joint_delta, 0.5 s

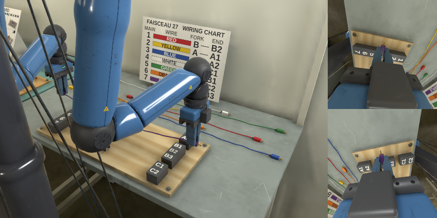R joints 19 -21 127 -2 -109 71, 278 -291 972, -5 -2 -100, -100 0 5, 11. L joints 17 -21 127 -3 -109 72, 279 290 972, -6 3 -100, 100 0 -6, 11. Torso joints 830. Base. Camera -378 -611 1534, 71 46 -53, 54 -84 0

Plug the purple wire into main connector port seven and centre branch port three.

R467484498502517534489 L484482500503522518489 B500500500
